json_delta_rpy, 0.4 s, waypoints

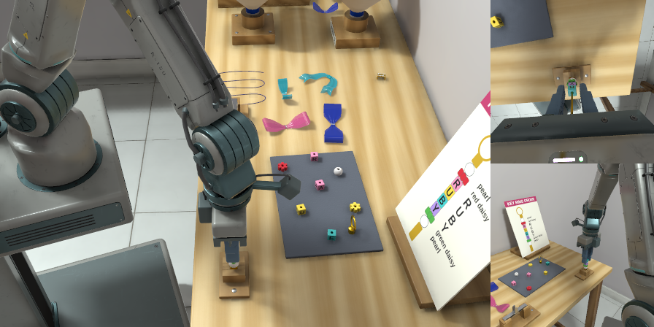R 306 -351 82, 1 0 -100, -31 -95 -1, 25. Camera 166 -871 798, 21 68 -70, 95 -32 -2

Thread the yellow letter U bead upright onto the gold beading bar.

{"arm": {"position": {"x": 58.1, "y": 8.7, "z": -0.6}, "rotation": {"roll": 0.0, "pitch": 0.1, "yaw": 0.1}}}
